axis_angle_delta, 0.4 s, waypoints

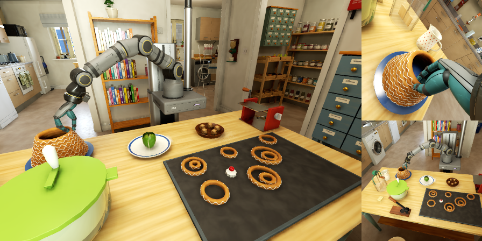R 300 -547 129, -2 10 -99, 17 -98 -11, 7, tips 13 30 104, 17 49 105, 4 50 105. Base. Camera 1023 -360 433, -84 36 -41, 39 92 -1

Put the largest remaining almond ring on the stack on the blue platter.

position: 0.0 0.0 0.0; rotation: 0.68 -0.46 0.58 0.2; gripper: 1.4; thumb: 0.0 -0.3 0.0; index: 0.0 0.4 0.0; middle: 0.0 0.4 0.0
base: 0.0 -0.1 0.0
